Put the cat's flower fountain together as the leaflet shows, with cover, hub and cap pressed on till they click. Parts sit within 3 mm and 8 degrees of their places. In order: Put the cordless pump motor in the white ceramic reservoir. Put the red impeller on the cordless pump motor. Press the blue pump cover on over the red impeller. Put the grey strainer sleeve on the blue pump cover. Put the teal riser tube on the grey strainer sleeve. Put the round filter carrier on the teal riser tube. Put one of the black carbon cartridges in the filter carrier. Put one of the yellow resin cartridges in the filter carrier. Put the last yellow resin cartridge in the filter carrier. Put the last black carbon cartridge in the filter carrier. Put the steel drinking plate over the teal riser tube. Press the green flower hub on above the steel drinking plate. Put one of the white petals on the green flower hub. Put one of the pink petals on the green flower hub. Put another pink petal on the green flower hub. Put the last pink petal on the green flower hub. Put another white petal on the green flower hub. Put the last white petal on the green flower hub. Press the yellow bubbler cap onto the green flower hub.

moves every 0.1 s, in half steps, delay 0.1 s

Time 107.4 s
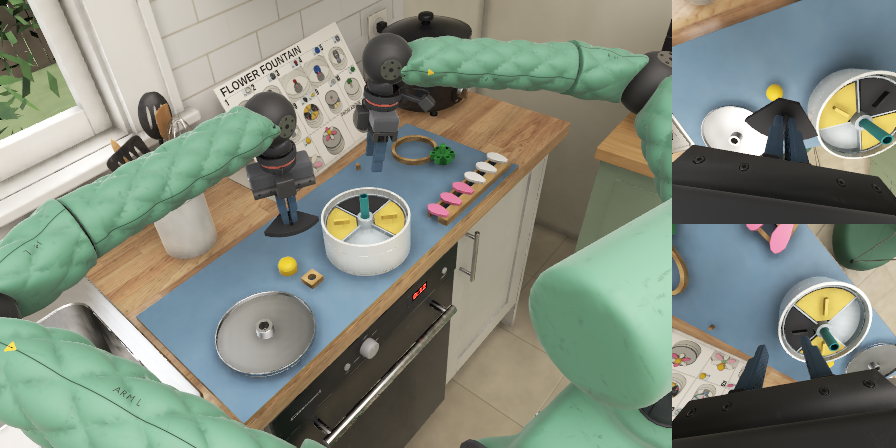C541 R507660473485599499517502401046e639630472 L466664438500600501596500528005e390606336

R585536589502486492500 L614470502498524499500e546478574
R584538591504484493500 L602484502501522498500e542486567
R582540590504484493500 L585500500501518498500e537496560
R582540590502486492500 L560516499500514500500
R582538587502486492500 L539528499500510500500
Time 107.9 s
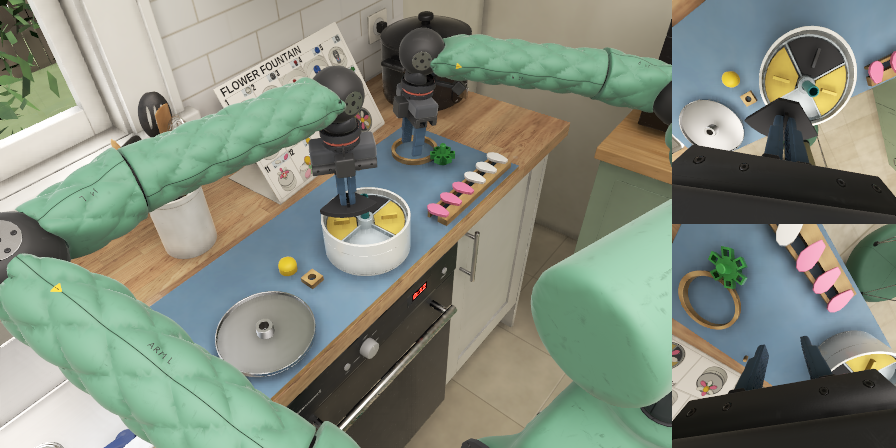C541 R528671498491600499530502405046e654637470 L493658439500600500600500508005e401599352

R572536580502486492500e521518496 L519538499
R565534571502488492500e513514498 L505546496
R546524549502492492500 L497546496
R532518532501494494500 L497542496
R515508513 L499524497
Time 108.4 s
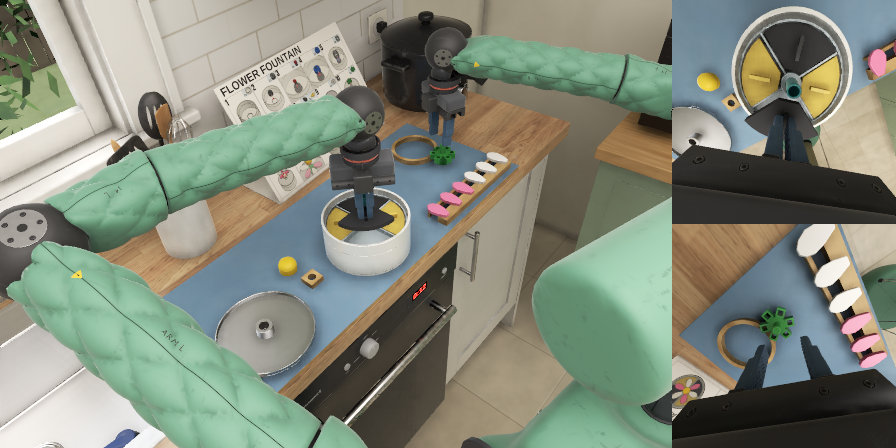C541 R547681518498600499541500409046e663641468 L499670439500600500600500504005e403604358

R505500503501500498500
hold
R497496496501500498500
L499498497
hold
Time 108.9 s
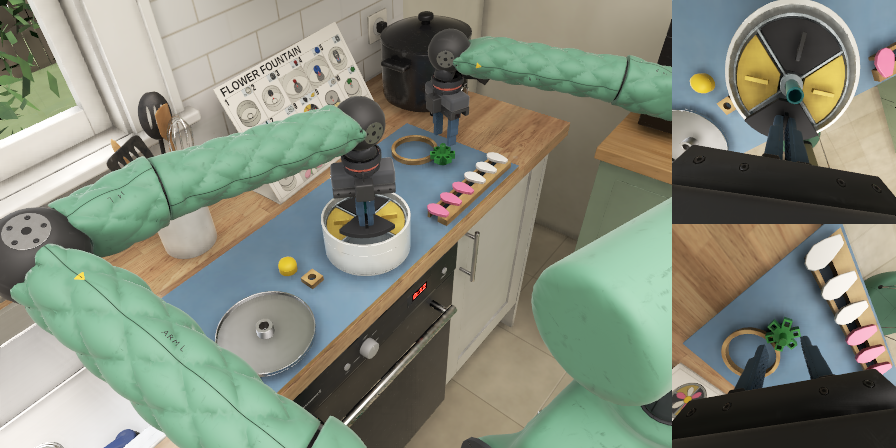C541 R548682520500600500542500409046e663641468 L499672439500600500600500504005e403604358

R497496496 L497500496
R494496494 L494498494
L494498494
hold
hold
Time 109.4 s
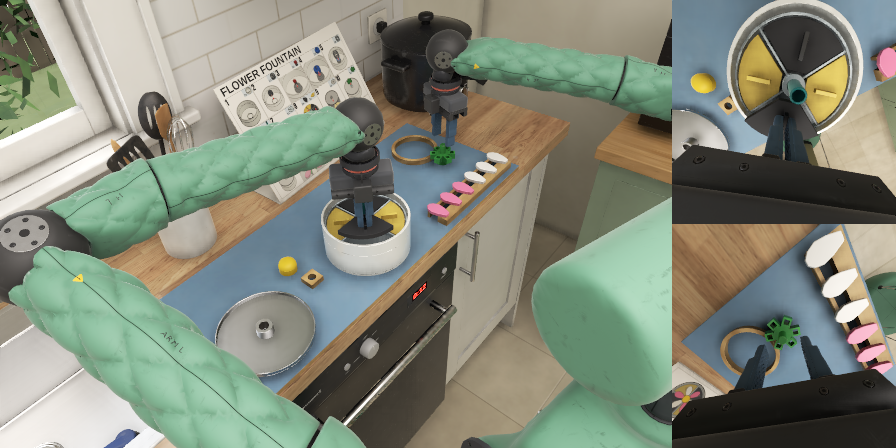C541 R548682519500600500542500409046e663641468 L498672439500600500600500504005e402605358

hold
L503504499
L504512500
L503514499
L501510498
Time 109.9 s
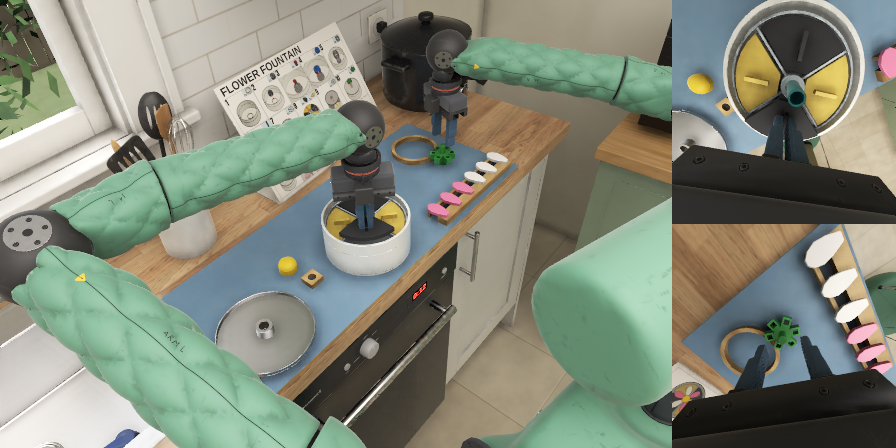C541 R548682519500600500542500409046e663641468 L499674439500600500600500504005e402605359

L500512496
L500518496
L499522497
L499520497e501516510
L497516496e502512508
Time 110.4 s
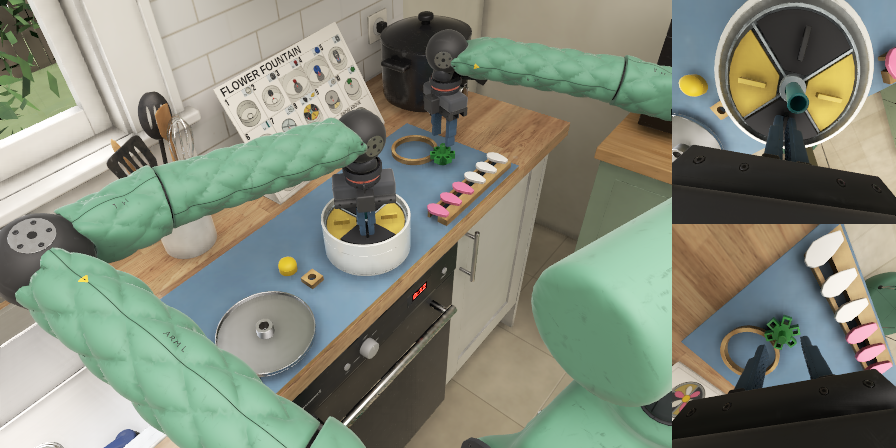C541 R548682519500600500542500409046e663641468 L499678439500600501600500504005e402607360

R498498499
hold
hold
L497498498
L497482498
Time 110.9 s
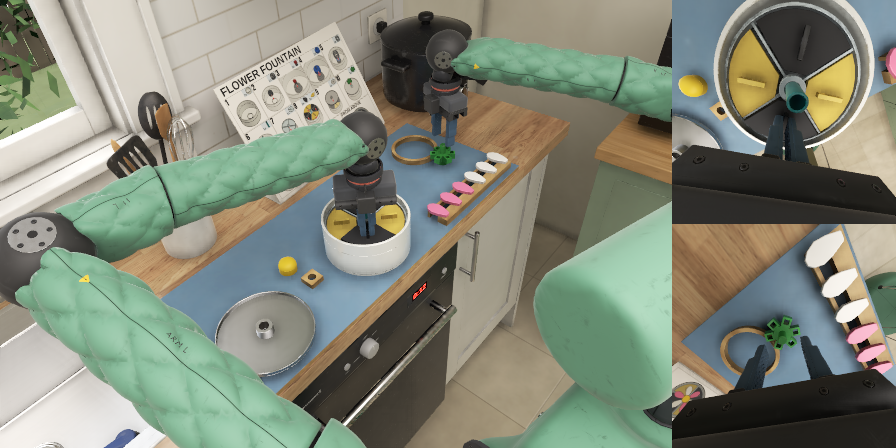C541 R548682519500600500542500409046e662642468 L499678439499600501600501504005e402607359

L499466497
L500458496
L501468494
L500486496
hold
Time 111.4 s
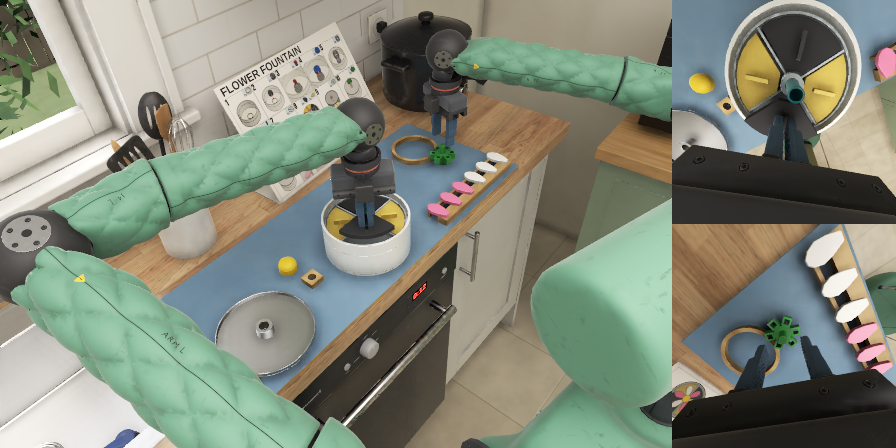C541 R548682519500600500542500409046e662642468 L499672439500600500600500504005e402605358

hold
L498512499
L499524497e502514513
L498526495
L500522496
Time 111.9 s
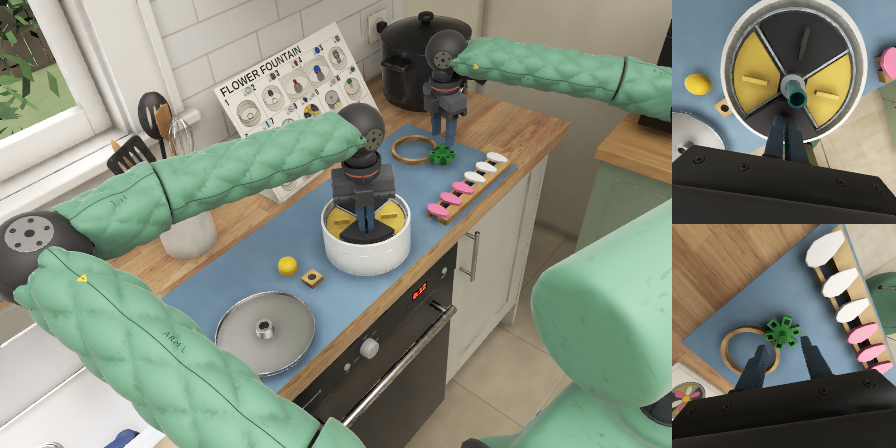C541 R547682520500600500542500409046e662642468 L499676439500600500600500504005e402606359

L500520496
L499520497
hold
L497514496
hold
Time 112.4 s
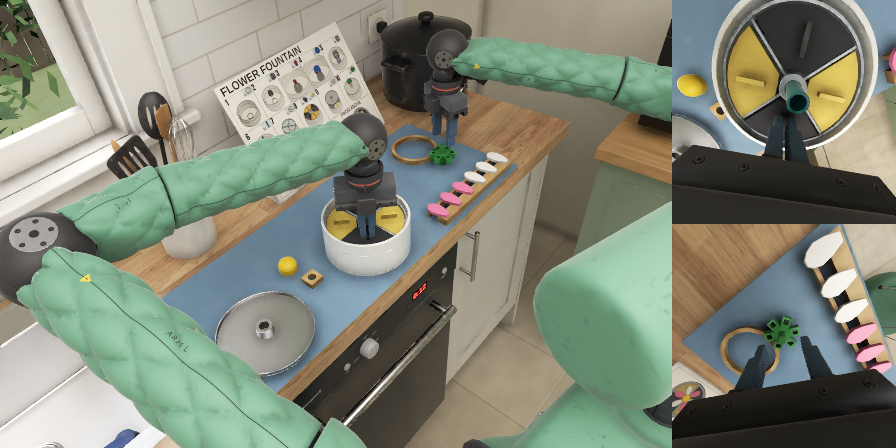C541 R548682519500600500542500409046e662641468 L499680439499600500600501504005e402607360

hold
L499500497500500500538
hold
hold
hold
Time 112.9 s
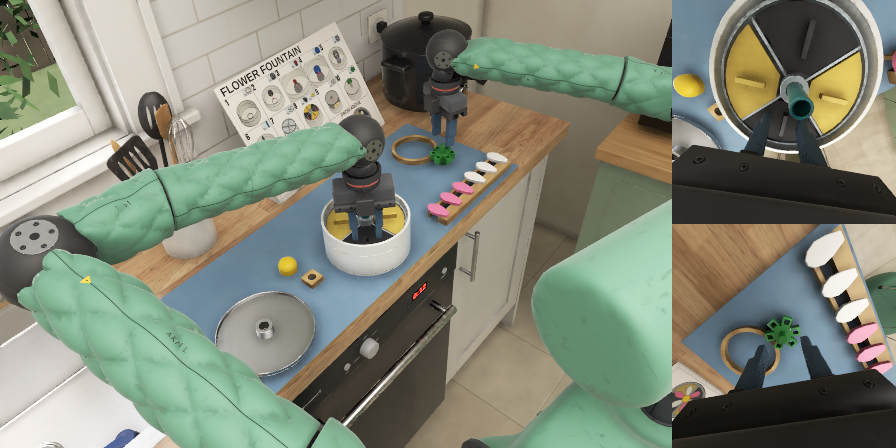C541 R548682519500600500542500409046e662642468 L499680439500600499600500504043e402608360

L499494497
L499470497
L497440496e505480496
L492406491502498501500e504464481
L481388480502496501500e497462469
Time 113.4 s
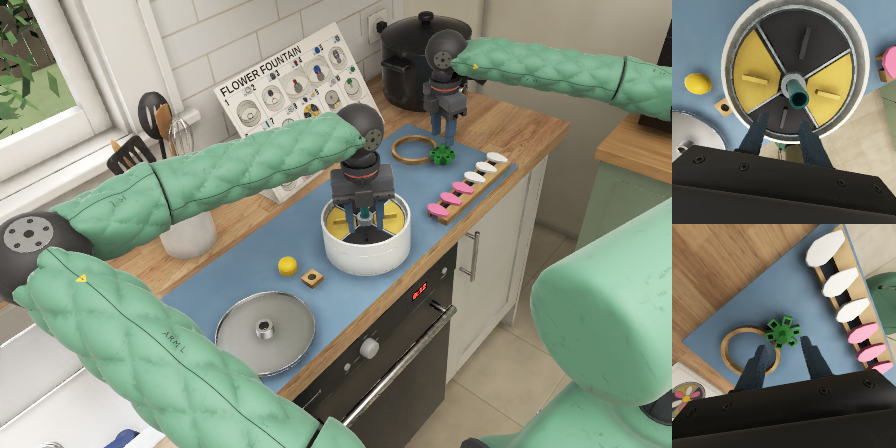C541 R547682520500600500542500409046e662641468 L498670439500600500600500504043e402603357

L460412461500490500500e480478450
L438448447500486500500e464496434
L416490432500482500500e449518416
L410518424498480499500e442534408
L405542419498478499500e440546402
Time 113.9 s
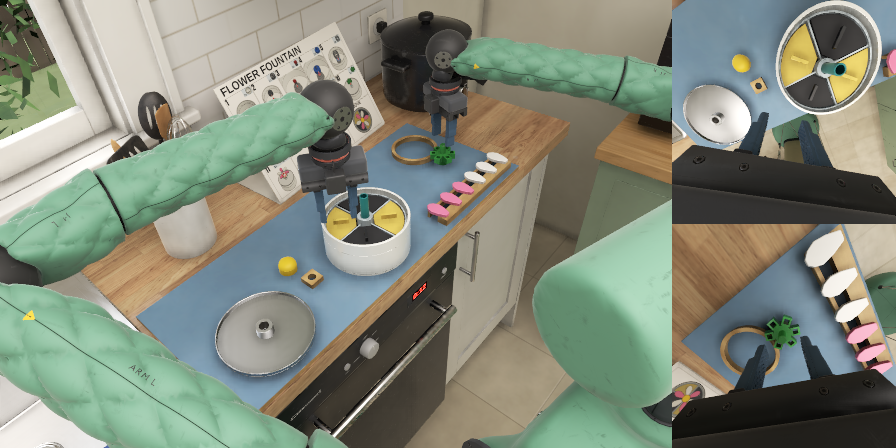C541 R547682519500600500542500409046e662642468 L482660425500600500599500517043e392602336

L407556420500480500500e445554402
L405566419500480500500e448564397
L409572421499480502500e452570397
L412574423499480502500e459568397
L422570431500482500500e471560405
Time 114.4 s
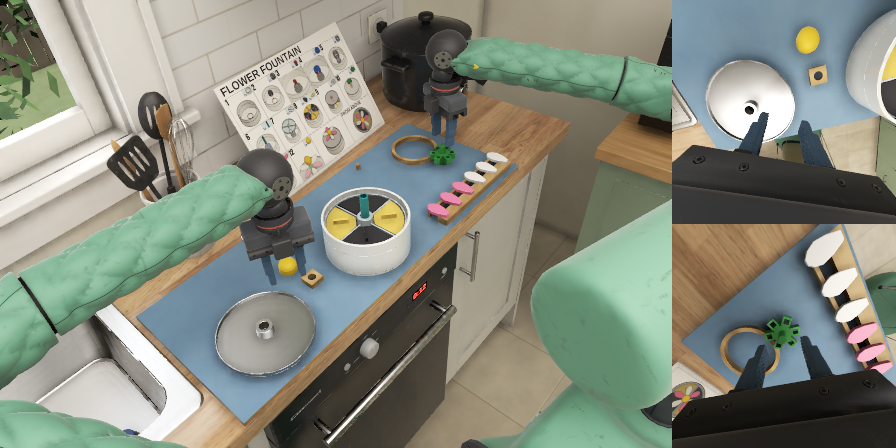C541 R547682519500600500542500409046e663642468 L460675407500600500594500533043e381614312

L440558448500486500500e481552432
L461548464499490502500e487540458
L482526483
L496508495
L503498499500500500500
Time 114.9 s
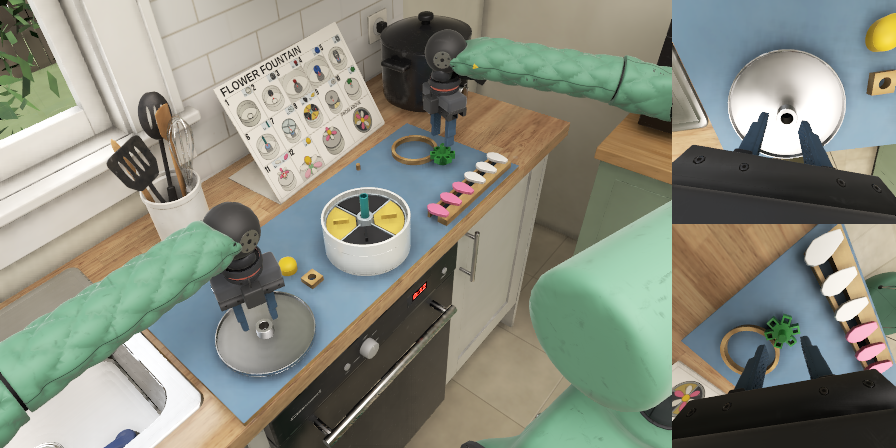C541 R547682519500600500542500409046e662642468 L448688397500600500591500542043e376626294

hold
L503498499
L505510498
L509524500
L509532500
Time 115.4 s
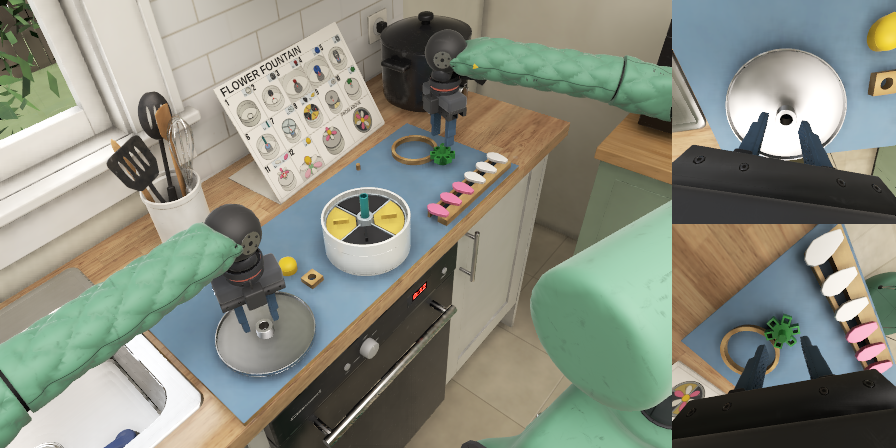C541 R547682519500600500542500409046e662642468 L449690397500600500591500542043e376626294

L505532498
L501520498
hold
L501496498
hold
hold
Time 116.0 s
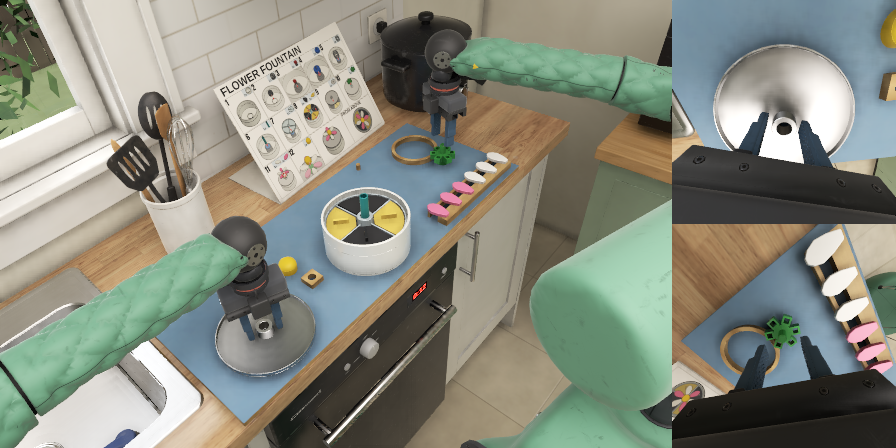C541 R547682519500600500542500409046e662642468 L450695397500600500591500542043e375628296

hold
L503496499
L504496500
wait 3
L502496497500500500460
L502496497500500500460
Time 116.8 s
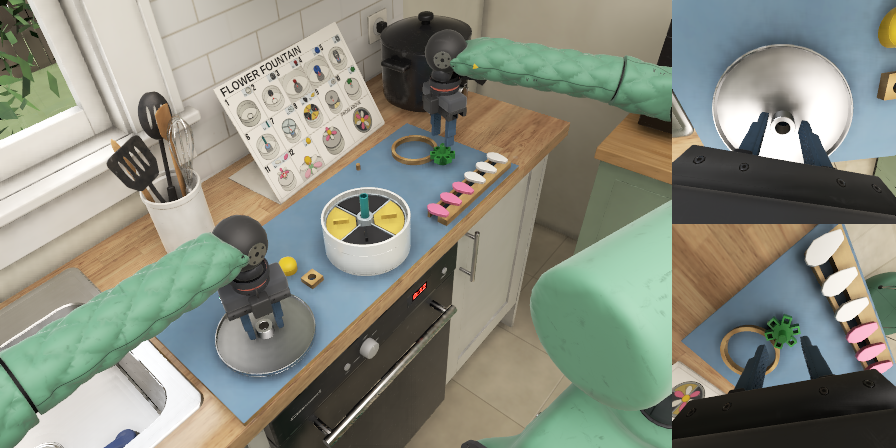C541 R547682519500600500542500409046e662642468 L450695398500600500591500542043e375628296

L503498499500500500461
L503498499
L503488499
L503470499e502486505
L508448507e506472515
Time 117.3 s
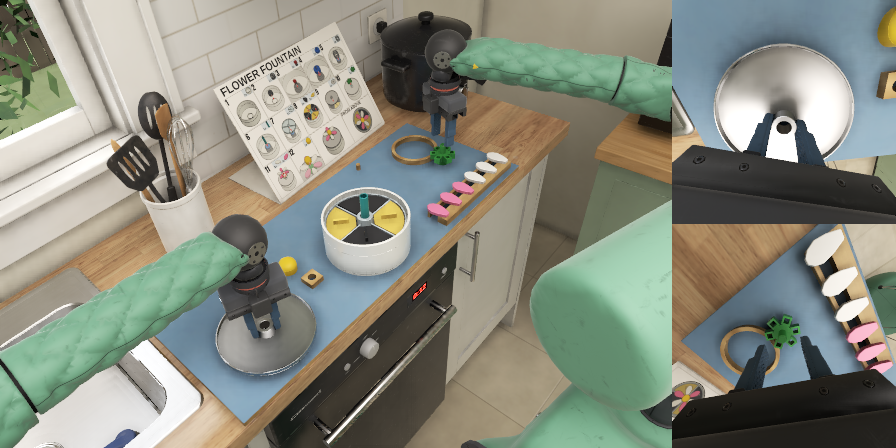C541 R547682519500600500542500409046e662642468 L450694397501600500591500542031e375628296

L517432519
L533420539
L551416561
L562414578e534438611
L570416588502500501500e544434619
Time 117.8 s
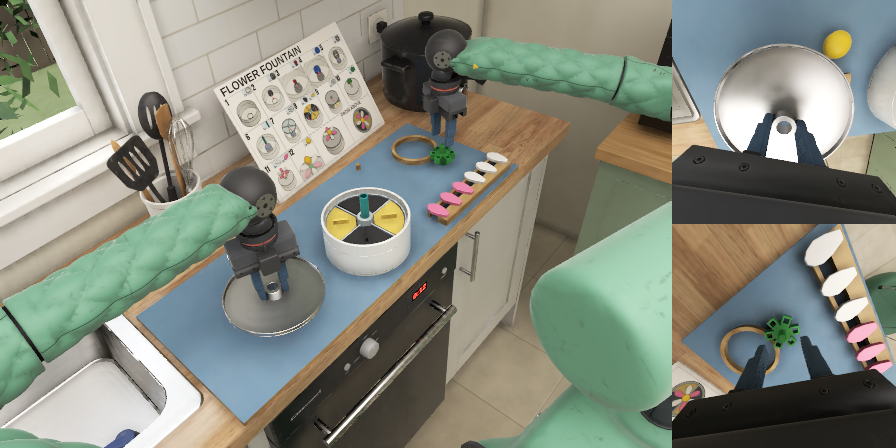C541 R547682519500600500542500409046e662642468 L457676407501600499591500542031e379618306

L574418592e550438620
L576426593e556446621
L574440592e558456617
L573456591e562466615
L568476587e560480610
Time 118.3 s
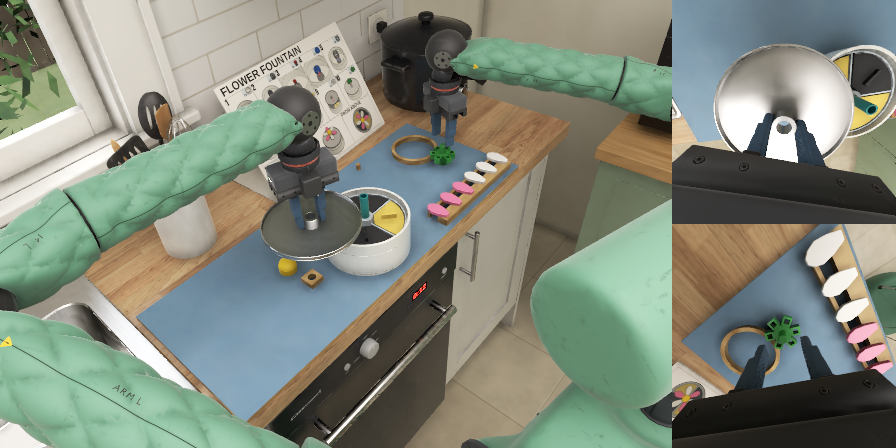C541 R547682519500600500542500409046e662641468 L476658431500600500591500542031e391602334

L566494583e558490604
L555506570e548500589
L538514547e534510565
L520514525e521514544
L507506508
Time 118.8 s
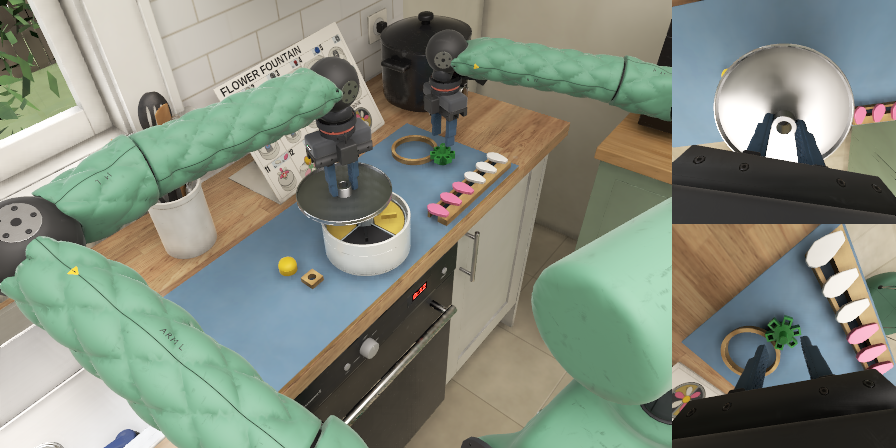C541 R548682520500600500542500409046e662641468 L490659449500600500591500542031e404598355

hold
hold
hold
hold
hold
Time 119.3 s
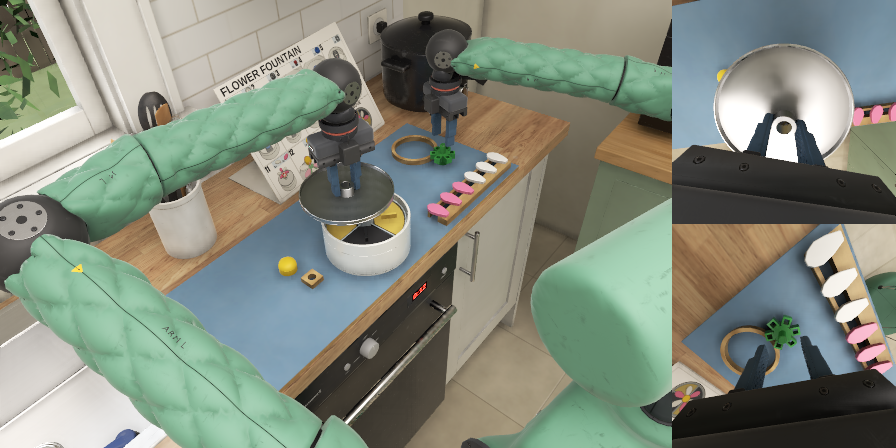C541 R548682519500600500542500409046e663641468 L490660450500600500591500542031e405598357

L496498495
hold
hold
hold
hold
R499496497500500500525
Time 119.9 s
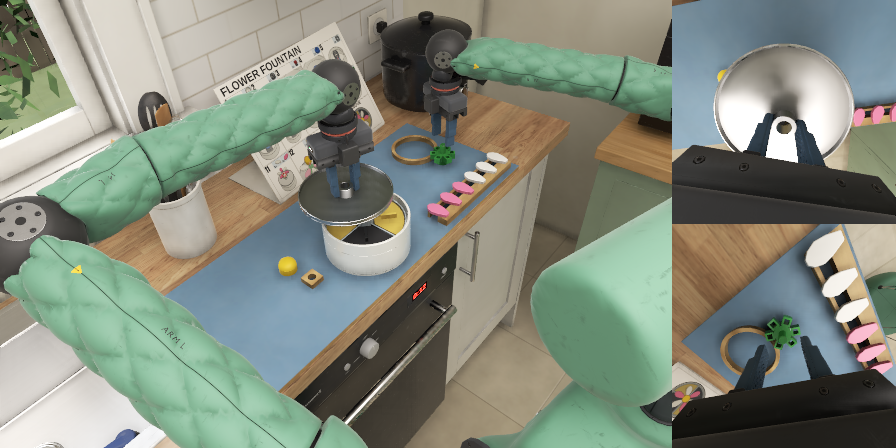C541 R548682519500600500542500409046e663641468 L490660450500600500591500542031e404599357

hold
hold
hold
R499500497 L502496497
R500524500 L513496498
